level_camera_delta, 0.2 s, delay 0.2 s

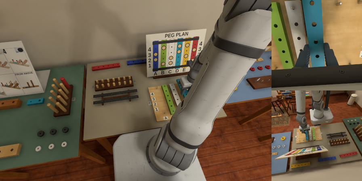R 279 622 402, 0 100 1, 98 0 18, 29. Base. Camera 675, 0 83 55, 100 0 0

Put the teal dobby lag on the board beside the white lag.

R504502499499502500489
